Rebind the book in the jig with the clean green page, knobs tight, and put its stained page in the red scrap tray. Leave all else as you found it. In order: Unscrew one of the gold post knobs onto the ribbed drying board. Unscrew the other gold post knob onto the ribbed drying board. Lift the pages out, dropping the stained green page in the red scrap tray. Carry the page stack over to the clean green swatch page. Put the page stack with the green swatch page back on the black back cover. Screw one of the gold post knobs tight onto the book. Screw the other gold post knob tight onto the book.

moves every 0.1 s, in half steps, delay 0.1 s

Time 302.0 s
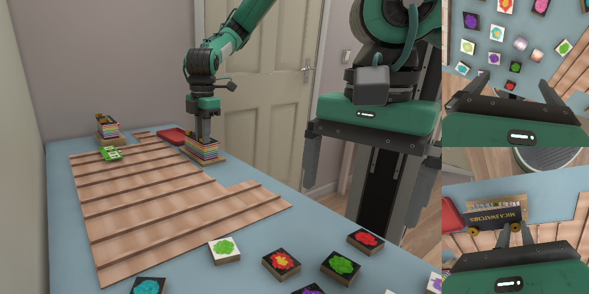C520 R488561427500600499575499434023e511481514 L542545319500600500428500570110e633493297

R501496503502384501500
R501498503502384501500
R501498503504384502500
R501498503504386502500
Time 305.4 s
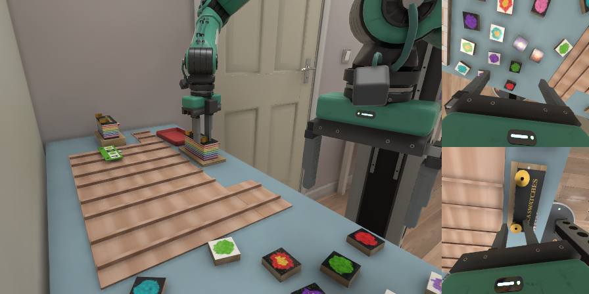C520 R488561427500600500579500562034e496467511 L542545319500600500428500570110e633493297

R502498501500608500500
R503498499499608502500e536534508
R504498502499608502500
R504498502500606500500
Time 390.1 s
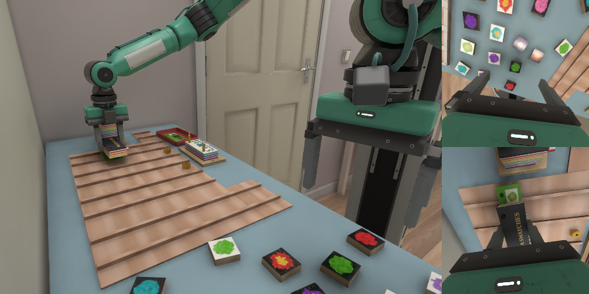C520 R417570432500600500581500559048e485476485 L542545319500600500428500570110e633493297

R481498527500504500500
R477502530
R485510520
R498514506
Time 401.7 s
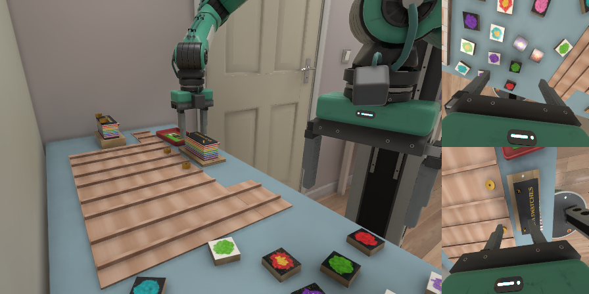C520 R480558424501600500583500556055e494471507 L542545319500600500428500570110e633493297

R491548442
R496558472
R501546492
R503528499
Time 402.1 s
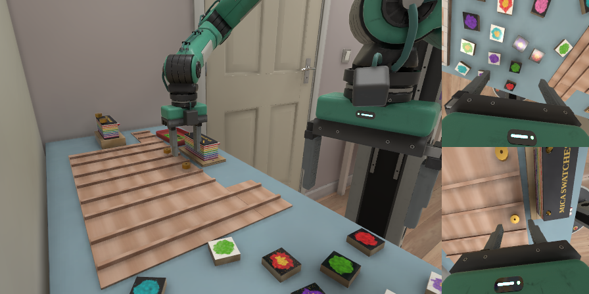C520 R477568412501600500583499556055e496482498 L542545319500600500428500570110e633493297

hold
R502500501
hold
hold
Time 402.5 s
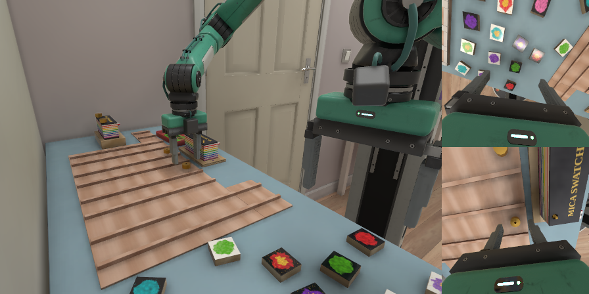C520 R477571412500600500583500556055e497482497 L542545319500600500428500570110e633493297

R503506503500512500483
R501516503500526500500
R501520503500530500500
R501518503499524502500
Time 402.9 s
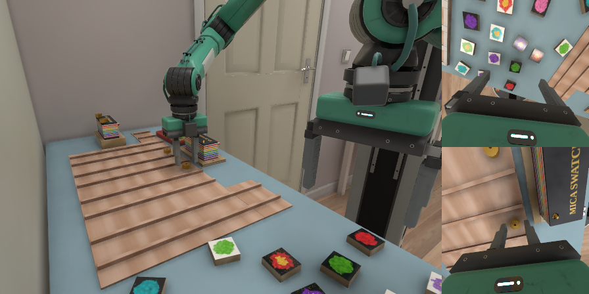C520 R477574413501600500590500543038e499485497 L542545319500600500428500570110e633493297

R502510501501514503500
R503502499
R503498499500502500500
hold
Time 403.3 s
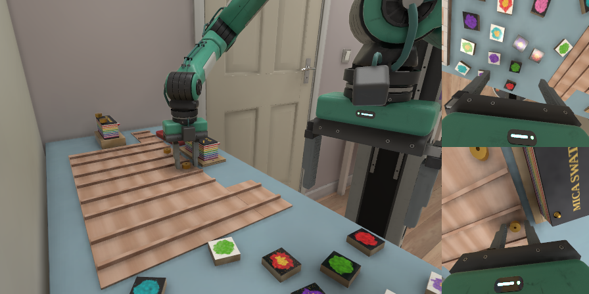C520 R477575413500600500593500537038e500486496 L542545319500600500428500570110e633493297

R502498501500500500482
hold
hold
hold
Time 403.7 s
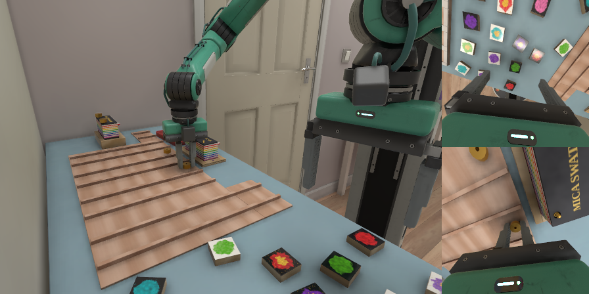C520 R477575413500600500593500537022e500486496 L542545319500600500428500570110e633493297

R502494501500498500500
R502482501500494500500
R503468499500482500500
R503456499500450500500
R502448501500418500500
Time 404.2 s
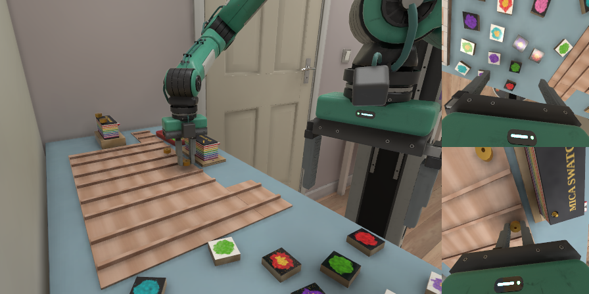C520 R477571413500600500588500547022e497482498 L542545319500600500428500570110e633493297

R503442499500398500500
R506442502500390500500
R512452513502388501500
R522466526502388501500
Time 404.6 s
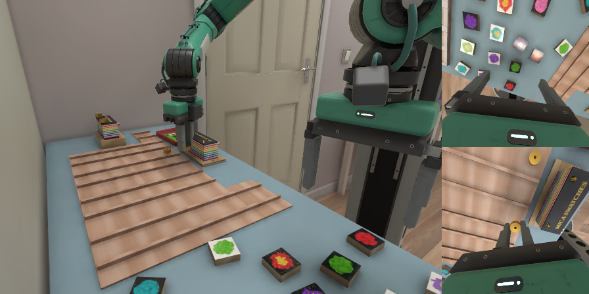C520 R477559413500600500530500595022e489470500 L542545319500600500428500570110e633493297

R537484543500386500500
R545496553500388500500
R547502556501398498500
R541502549501410498500
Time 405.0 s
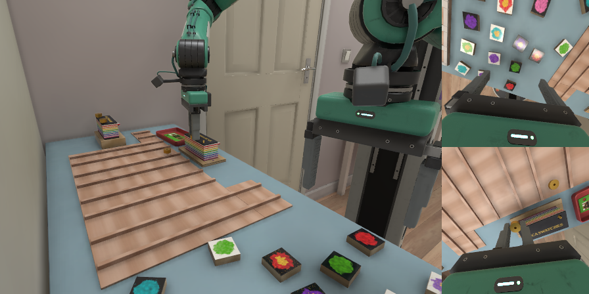C520 R485557423500600500449500586022e486458507 L542545320500600500428500570110e633493297

R531502536500432500500
R520500521500458500500
R511500511500480500500
hold
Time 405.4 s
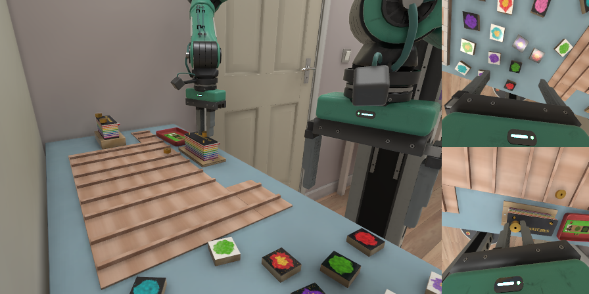C520 R490557430500600500417500556022e486454510 L542545319500600500428500570110e633493297

hold
hold
hold
R499496493
R493496484
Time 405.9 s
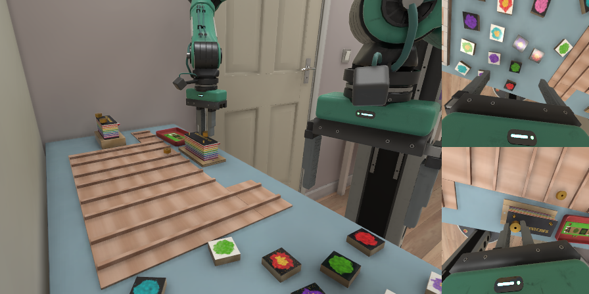C520 R490557430500600500417501555022e486454509 L542545319500600500428500570110e633493297

R492498484
R493500486
R499502493
R503504499
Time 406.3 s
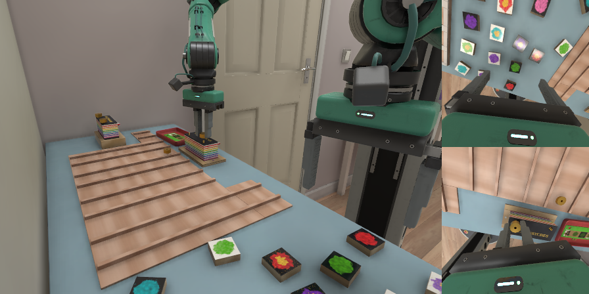C520 R488558427500600500417501555022e486456508 L542545319500600500428500570110e633493297

R504504502
R502504501
R502506501
R503506499
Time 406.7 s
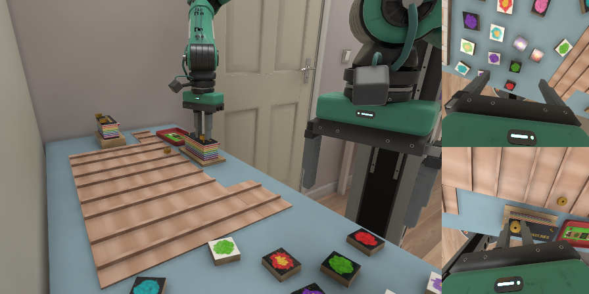C520 R488559427500600500417501556022e486457507 L542545319500600500428500570110e633493297

R503506499
R502504501
hold
hold
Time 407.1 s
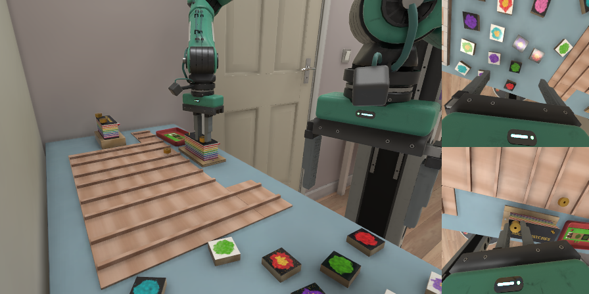C520 R488560427500600499417501556022e486458507 L542545319500600500428500570110e633493297

R504500502500548500500
R504500502500598500500
R504500502500618500500
R503500499500618500500
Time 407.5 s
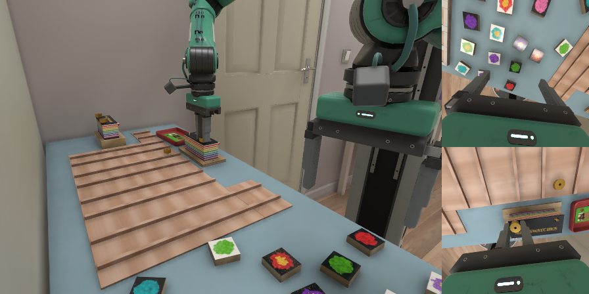C520 R488560427500600500460501592022e488460508 L542545319500600500428500570110e633493297

R503500499500618500500
R503500499500618500500
R503500499500618500500e524528510
R503500499499618502500
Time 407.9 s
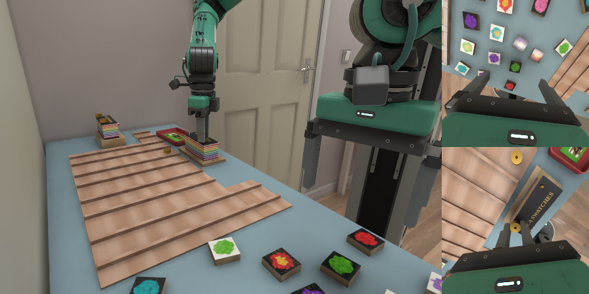C520 R488560427500600500545500589022e492464510 L542545319500600500428500570110e633493297

R503500499497620501500
R503500499498618499500
R503500499498616499500
R503500499500618500500
